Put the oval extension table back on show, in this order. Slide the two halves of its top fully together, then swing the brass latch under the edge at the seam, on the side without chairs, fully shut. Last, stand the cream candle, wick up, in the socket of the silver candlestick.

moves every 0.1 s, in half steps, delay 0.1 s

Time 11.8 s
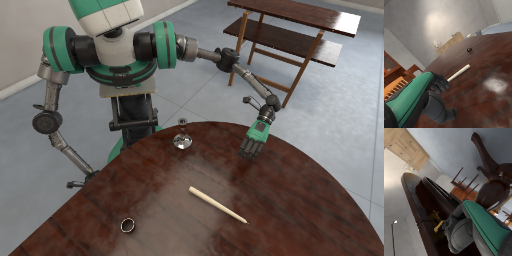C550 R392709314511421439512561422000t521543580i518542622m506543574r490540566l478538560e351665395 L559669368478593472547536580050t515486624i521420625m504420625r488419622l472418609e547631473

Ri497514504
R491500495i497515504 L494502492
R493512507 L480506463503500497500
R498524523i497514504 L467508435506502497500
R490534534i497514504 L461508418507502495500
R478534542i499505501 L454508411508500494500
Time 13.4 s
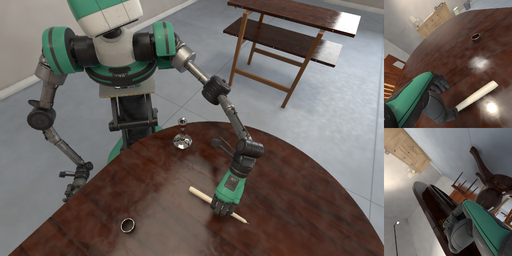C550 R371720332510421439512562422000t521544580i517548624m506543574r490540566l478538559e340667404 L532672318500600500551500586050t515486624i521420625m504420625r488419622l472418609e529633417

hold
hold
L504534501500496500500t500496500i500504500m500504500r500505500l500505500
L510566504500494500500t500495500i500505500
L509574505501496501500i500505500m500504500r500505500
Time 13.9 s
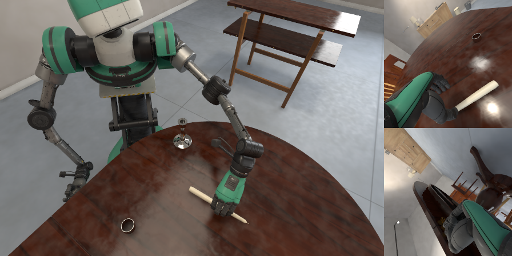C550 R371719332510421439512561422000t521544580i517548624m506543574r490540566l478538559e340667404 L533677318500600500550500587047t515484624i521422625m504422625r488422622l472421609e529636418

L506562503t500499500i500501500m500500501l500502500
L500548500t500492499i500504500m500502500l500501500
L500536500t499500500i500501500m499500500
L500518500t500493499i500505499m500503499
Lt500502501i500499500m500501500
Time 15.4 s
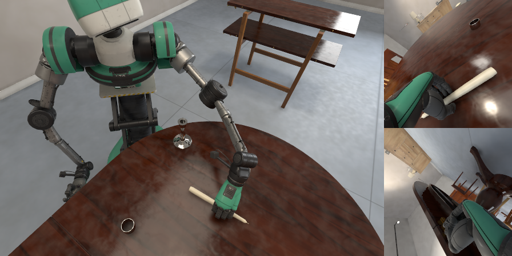C550 R371719332510421439512561422000t521544580i517548624m506543574r490540566l478538559e340667404 L534690319500600500548500588022t515474625i521438625m504436625r488438622l472435609e527640418

Lt500493500i500505500m500505500r500506500l500505500
Lt500493500i500505500m500505500r500506500l500505500
Lt500497499m500505500r500506499l501505500
Li500500499m500505500r500501499l501505500
Lt501493498i500503499m500501499r500502499l500505500
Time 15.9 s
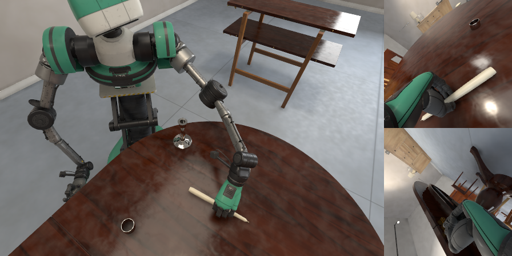C550 R371719332510421439512561422000t521544580i517548624m506543574r490540566l478538559e340667404 L533690319500600500548500588014t515472625i521443626m504443626r487446622l472443609e527640418

Lt501484496i500506498m500501498
Lt502476494i499510497m500503498r500502499
Lt503472491i499512495m500505497r501503499
Li499513495r501504498
Lt502475492m501506498
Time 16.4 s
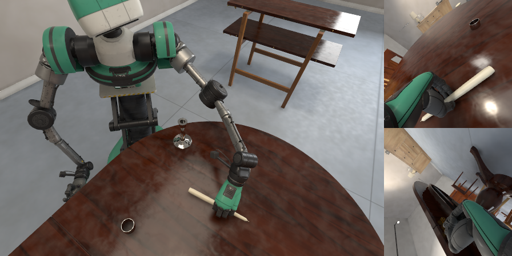C550 R371719332510421439512561422000t521544580i517548624m506543574r490540566l478538559e340667404 L534690319500600500548500588011t515469625i521443626m503443625r488445622l472447609e527640418

Lm501506498
Li499514495
L500498500
L497474503497500497500
L493444507493500493500
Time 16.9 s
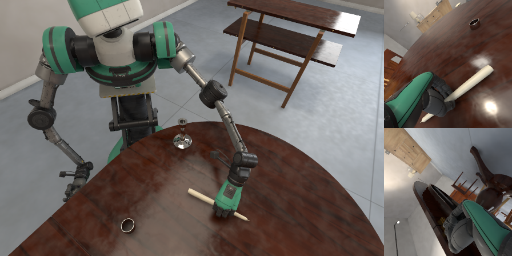C550 R371720332510421439512562422000t521544580i517548624m506543574r490540566l478538559e340667404 L533687319501600499548500588011t516469625i521442626m504443625r488446622l472447609e528640419

L488430513487502491500e539490541
L481430518481502488500
L473436521477502484500i500516494r500502499
L470440521474504481500
L467442521471506481500
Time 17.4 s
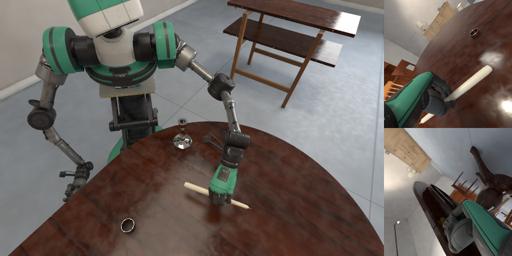C550 R371719332510421439512561422000t521544580i517548624m506543574r490540566l478538559e340667404 L527669323516596478552511585011t516469625i522443626m504443625r488445622l472447609e538638433

L465444520470506483500
L467448518468508484500
L467450516468510484500t500476491i498514494
L468452514468510484500
L470456515468512484500
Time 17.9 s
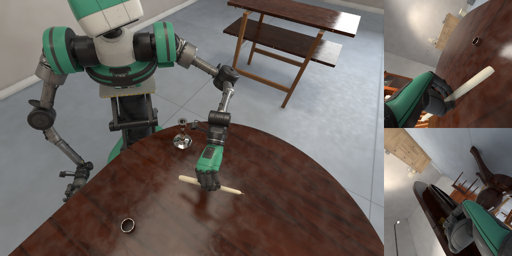C550 R371719332510421439512561422000t521544580i517548624m506543574r490540566l478538559e340667404 L519656326527584452560524576011t515469625i522443626m504443625r487445622l472447609e544636445

L471458514467514486500
L472460515468514487500
L474462517468516487500
L474462517470518486500
L474466520471518487500
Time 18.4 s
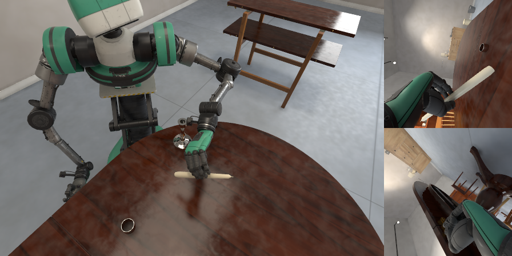C550 R371719332510421439512561422000t521544580i517548624m506543574r490540566l478538559e340667404 L511644329528562426574535557011t515469625i522443626m504443625r487445622l472447609e547633455

L477468522470518489500
L477470525470520489500
L479470526473522488500
L480474528475522488500
L481476526480520490500
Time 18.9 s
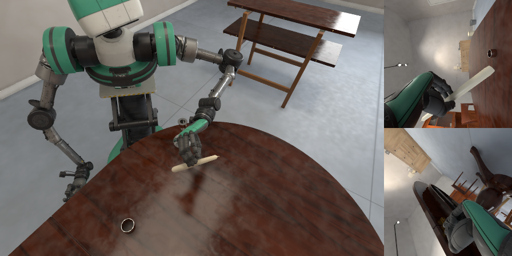C550 R371719332510421439512561422000t521544580i517548624m506543574r490540566l478538559e340667404 L505635335517537409587537531011t515469625i522443626m504443625r487445622l472447609e549625463

L484478529480520490500
L487476535477522490500
L485478543478528488500
L484480550478530488500
L485480554480530487500
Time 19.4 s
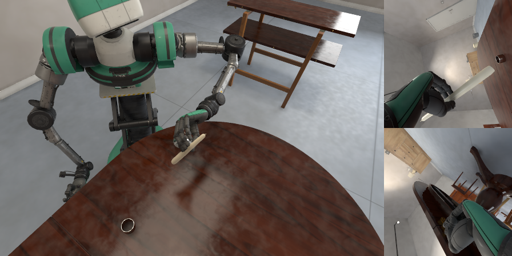C550 R371719332510421439512561422000t521544580i517548624m506543574r490540566l478538559e340667404 L500628347496515401595530500011t515469625i522443626m504443625r487445622l472447609e550613471

L487482559480530487500i498515494m500507496
L490482561482530487500
L492484565482530487500
L493484570484532485500
L495486577487532485500e489474539
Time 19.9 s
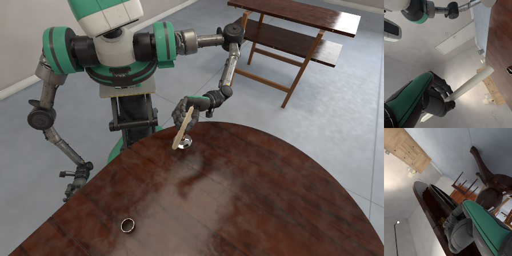C550 R371719332510421439512561422000t521544580i517548624m506543574r490540566l478538559e340667404 L496623365468502405594515469011t515469625i522443626m504444625r487445622l472447609e549604480

L496486581487532485500
L498486585487534485500
L500490586489534485500
L501494585491530483500
L501500576492526485500
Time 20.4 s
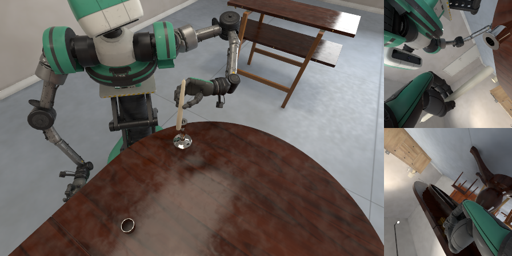C550 R371719332510421439512561422000t521544580i517548624m506543574r490540566l478538559e340667404 L495621387445499417583500445011t515469625i522443626m504444625r487445622l472447609e544596492

L501508561494522489500
L500512541497516494500
L499508518
L500500503499502499500t499476492r500502500
L499498499
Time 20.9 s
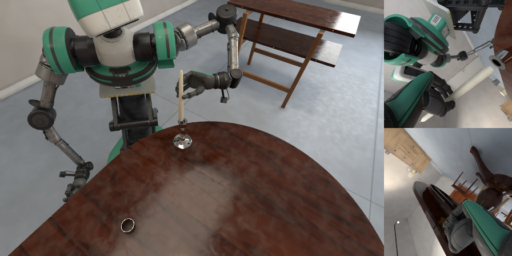C550 R371719332510421439512561422000t521544580i517548624m506543574r490540566l478538559e340667404 L495623397436500424576494436011t515469625i522443626m504444625r487445622l472447609e541593495

hold
L501502501m501507497r501504499
L507508507
L509514508
L504516504
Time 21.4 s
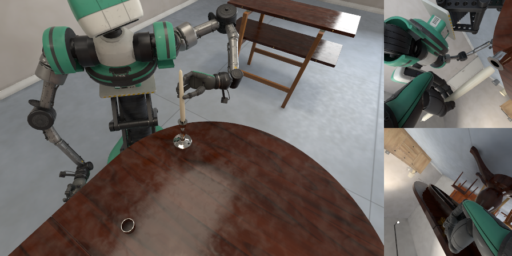C550 R371719332510421439512561422000t521544580i517548624m506543574r490540566l478538559e340667404 L496624398436500424576493436011t515470625i522443626m504444625r488445622l472447609e541593495

L500516500
L500518500
L500518500
L500522500
L501530499
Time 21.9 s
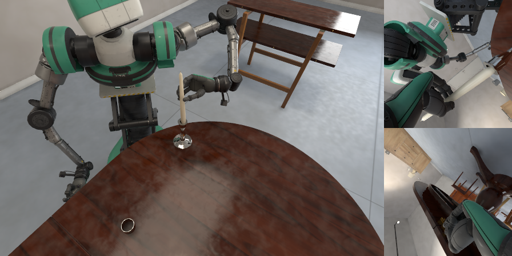C550 R371719332510421440512561422000t521544580i517548624m506543574r490540566l478538559e340667404 L495629398435499424576493435011t508470625i521444626m504444625r488445623l472447609e542594494

L506532497t507475491m500506497r500505498
L506530497t510474491i499512495
hold
hold
hold
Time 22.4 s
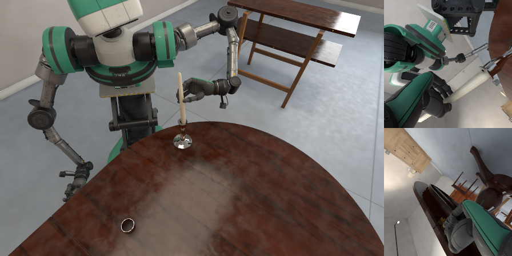C550 R371719332510421439512561422000t521544580i517548624m506543574r490540566l478538559e340667404 L495631398435499424576493435012t504470624i521444626m504443625r487444623l472447609e543594493

L503502497
L501488499
L500478500
L499474501
L497482503t507474492i498515495
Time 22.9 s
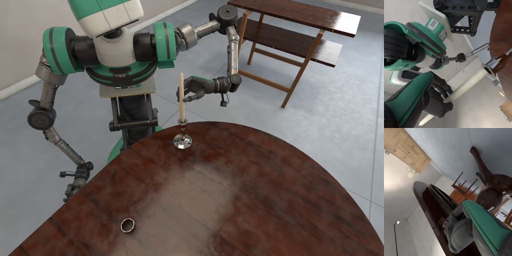C550 R371719332510421439512561422000t521544580i517548624m506543574r490540566l478538559e340667404 L495628398435500424576493436012t508470624i522442626m504443625r487446622l472447609e542593495

hold
hold
Lt505474492i499516494r501503499
hold
hold
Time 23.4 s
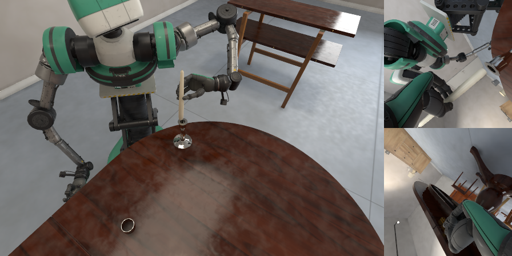C550 R371719332510421439512561422000t521544580i517548624m506543574r490540566l478538559e340667404 L495627398435500424576493436012t507470625i521442626m504443625r487446622l472447609e541593495

L500498500
L501498501
Lt505474492
hold
hold
L501504499497500500500
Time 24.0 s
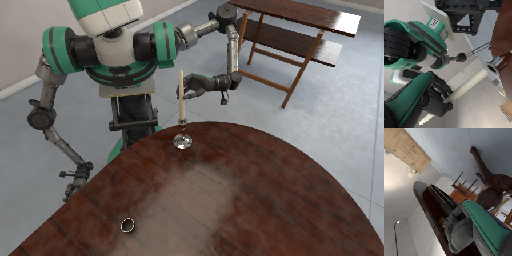C550 R371719332510421439512561422000t521544580i517548624m506543574r490540566l478538559e340667404 L495627398435500424576493436012t507470625i521443626m504443625r487446623l472447609e541593495

L504510498t504474491m500506498
L504512498497500500500
L501510499
L500506500
hold
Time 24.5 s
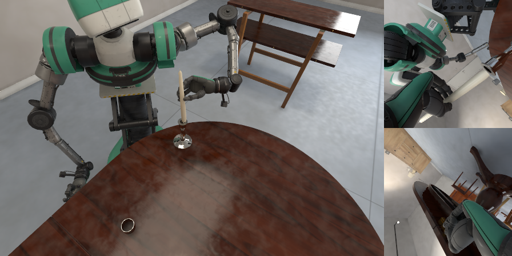C550 R371719332510421439512561422000t521544580i517548624m506543574r490540566l478538559e340667404 L496629398435498424576492436012t505470624i521443626m503443626r487444623l472447609e542594494

hold
hold
L500500500500500503500
L500502500502500507500
L499502501502500507500
L497502500503500506500t505476492i500514494m501507497
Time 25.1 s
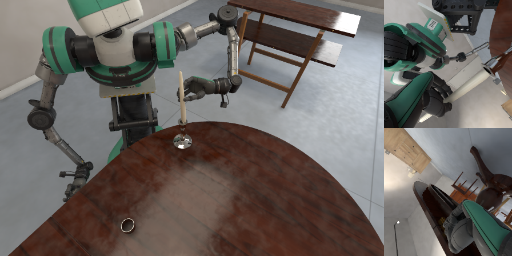C550 R371719332510421439512561422000t521544580i517548624m506543574r490540566l478538559e340667404 L496630398436497424576495436012t505470624i521443626m503443626r487444623l472447609e542594494

L497500500502500504500
L500500500
Lt505475492i498511496
hold
hold
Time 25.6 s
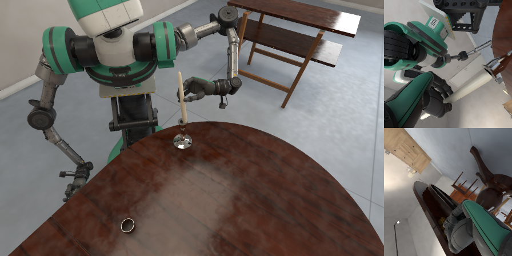C550 R371719332510421439512561422000t521544580i517548624m506543574r490540566l478538559e340667404 L496630398436496424577497436011t505470624i521444626m504443626r487444623l472447609e543594493

L500498500500500503500
L499498501502500504500
L497500500503500506500
L497500500502500507500
L499498501500500506500
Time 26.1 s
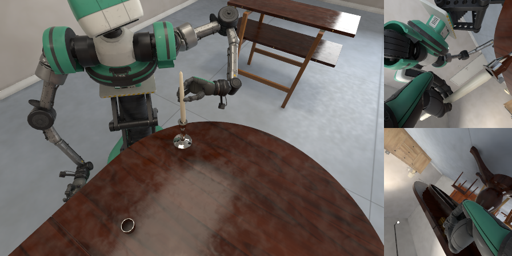C550 R371719332510421439512561422000t521544580i517548624m506543574r490540566l478538559e340667404 L495630398436494424577501436011t505470624i521444626m504443626r487444623l472447609e543595493

L499498501500500506500
L499500501502500507500
L499500501
L499498501500500503500
hold
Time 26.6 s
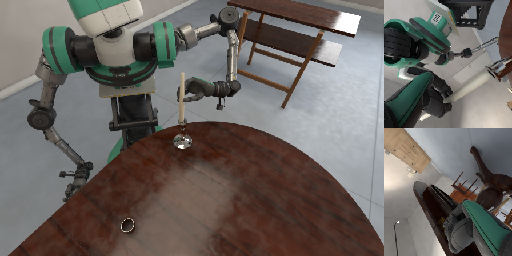C550 R371719332510421439512561422000t521544580i517548624m506543574r490540566l478538559e340667404 L495630398436492423576505436011t505470624i521444626m504443626r487444623l472447609e543595492

hold
hold
L506500497
L511502497
L507504498
L501508499
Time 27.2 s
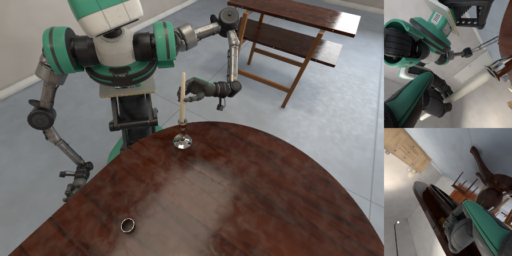C550 R371719332510421439512561422000t521544580i517548624m506543574r490540566l478538559e340667404 L496630398436492423576505436011t505470624i521444626m504443626r487444623l472447609e544596492

L500510500
L500512500
hold
hold
hold
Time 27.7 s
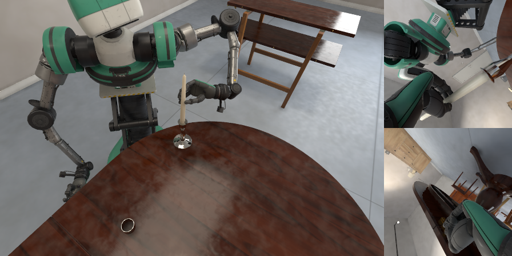C550 R371719332510421439512561422000t521544580i517548624m506543574r490540566l478538559e340667404 L496632398436492423576505436011t505470624i521444626m504443626r487444623l472447609e544597491

L497504503500500497500
L497510503501500496500
L497514503501500496500
L497516500
L497516500
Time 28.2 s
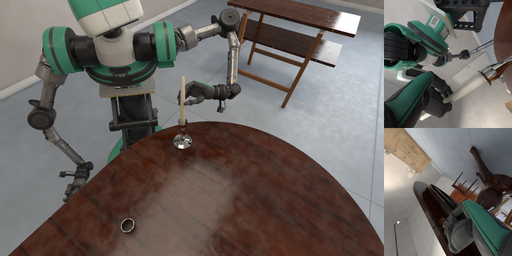C550 R371719332510421439512561422000t521544580i517548624m506543574r490540566l478538559e340667404 L496636398436494423577504436011t505470624i521444626m504443626r487444623l472447609e544597491

L500514500
L500508500
hold
hold
hold
Lt503487497i500506498m500504498r500503499
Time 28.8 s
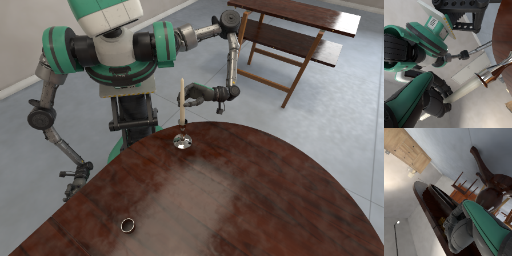C550 R371719332510421439512561422000t521544580i517548624m506543574r490540566l478538559e340667404 L495637398436493424576504436012t503470624i521444626m504443626r487444623l472447609e545597490

Lt501500500i500501500m500501500r500501500
Lt500501500i500499500m500499500r500499500l500499500
L501504501t501501500i500498500m500498500r500498500l500498500
Lt501501500i500498500m500497500r500497500l500497500
Lt501502500i500497500m500497500r500497500l500496500
Lt505505500i500491499m500492499r501493499l500491500
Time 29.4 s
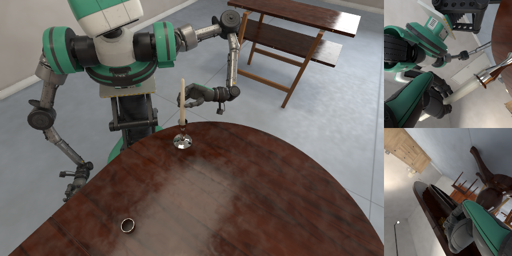C550 R371719332510421439512561422000t521544580i517548624m506543574r490540566l478538559e340667404 L496637398436494423577504436018t503474624i521441626m504440626r487441623l472444609e545597490

Lt508505500i500489499m500490499r501488499l500487500
Lt508502500r500490499l500490500
Lt506500500i500496500l500491500
Lt504499500m500499500r500499499
hold
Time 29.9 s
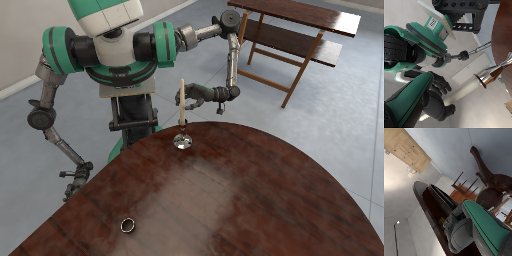C550 R371719332510421439512561422000t521544580i517548624m506543574r490540566l478538559e340667404 L496637398436494423577504436032t513477624i521430625m504430625r487429622l472429609e545597490

L508498512t501504500i500495500m500495500r500495500l501493500
L523496534t501510500i500489500m500489500r500489500l501490500
L531494558t501515500i500485500m500485500r500485500l500485500e476472538
L527492577t500518500i500483500m500483500r500483500l500488499
L519492588t500515500i500486500m500486500r500486500l500487497
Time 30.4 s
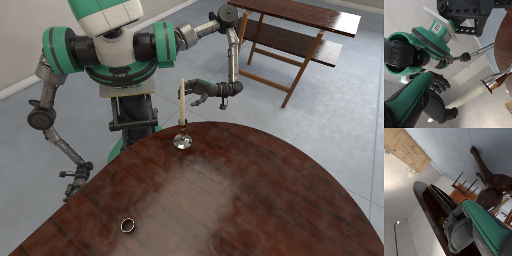C550 R371719332510421439512561422000t521544580i517548624m506543574r490540566l478538559e340667404 L501636410436494423577504436062t515491624i521414626m504414625r487414622l472413609e540591497

L516490596
L512492576
L506496538
hold
hold
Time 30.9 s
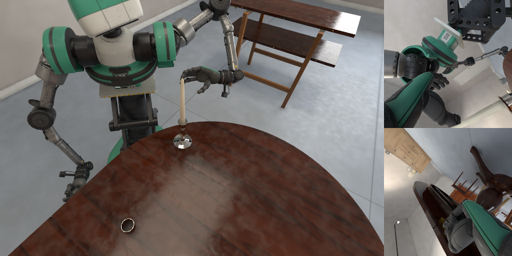C550 R371719332510421439512561422000t521544580i517548624m506543574r490540566l478538559e340667404 L503635425436494423577504436080t515501624i521406625m504406625r487406622l472404607e532583505

hold
L499498501
hold
hold
hold
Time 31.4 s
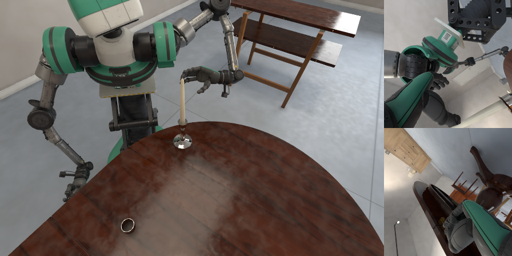C550 R371719332510421439512561422000t521544580i517548624m506543574r490540566l478538559e340667404 L503634425436494423577504436080t515501624i521406625m504406625r487406622l472404607e532583505

hold
hold
hold
hold
hold
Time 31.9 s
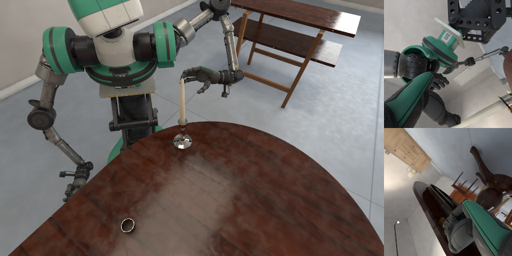C550 R371719332510421439512561422000t521544580i517548624m506543574r490540566l478538559e340667404 L503634425436494423577504436080t515501624i521406625m504406625r487406622l472404607e532583505

hold
hold
hold
hold
hold
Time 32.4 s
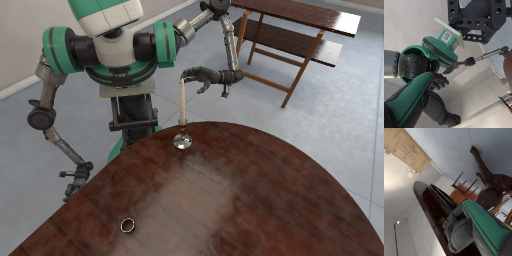C550 R371719332510421439512561422000t521544580i517548624m506543574r490540566l478538559e340667404 L503634425436494423577504436080t515501624i521406625m504406625r487406622l472404607e532583505

done
